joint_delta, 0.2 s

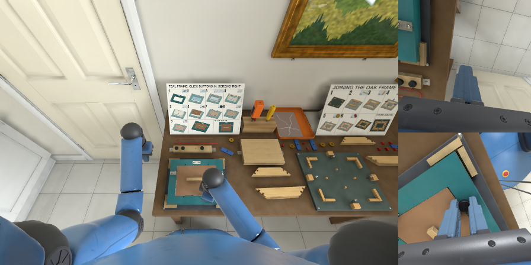R joints -35 -10 111 0 -101 -35, 317 -48 40, -1 0 -100, -94 34 1, 19. L joints 6 8 101 0 -109 -6, 481 256 97, 0 0 -100, 0 100 0, 0. Torso joints 711. Base. Head 0 55. Camera 102 0 856, 57 0 -82, 0 -100 0

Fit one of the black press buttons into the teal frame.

R499500500499501501512 B500500500 E499500
